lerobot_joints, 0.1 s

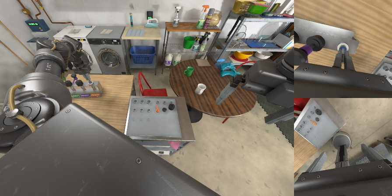R joints 157 15 -125 126 -40 45 -159, 367 -124 1358, 0 0 -100, 0 -100 0, 110. L joints 88 63 -122 31 -70 29 -84, 409 777 1031, 0 0 -100, 55 -83 0, 9. Torso joints 903. Base. Head 30 53. Camera 115 37 1591, 52 30 -80, 50 -87 0
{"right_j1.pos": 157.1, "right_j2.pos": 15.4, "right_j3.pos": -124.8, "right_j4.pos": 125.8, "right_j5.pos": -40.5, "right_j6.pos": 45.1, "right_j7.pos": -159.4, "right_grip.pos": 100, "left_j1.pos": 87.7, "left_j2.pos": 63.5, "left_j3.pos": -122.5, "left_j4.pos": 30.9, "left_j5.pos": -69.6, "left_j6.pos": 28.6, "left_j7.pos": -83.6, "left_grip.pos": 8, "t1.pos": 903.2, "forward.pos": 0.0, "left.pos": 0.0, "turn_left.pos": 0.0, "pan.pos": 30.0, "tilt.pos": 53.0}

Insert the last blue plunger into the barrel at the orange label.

{"right_j1.pos": 157.1, "right_j2.pos": 15.4, "right_j3.pos": -124.9, "right_j4.pos": 125.8, "right_j5.pos": -40.5, "right_j6.pos": 45.1, "right_j7.pos": -159.4, "right_grip.pos": 100, "left_j1.pos": 87.6, "left_j2.pos": 63.4, "left_j3.pos": -122.6, "left_j4.pos": 30.7, "left_j5.pos": -69.6, "left_j6.pos": 28.8, "left_j7.pos": -83.6, "left_grip.pos": 23, "t1.pos": 903.2, "forward.pos": 0.1, "left.pos": 0.0, "turn_left.pos": 0.0, "pan.pos": 30.0, "tilt.pos": 53.0}
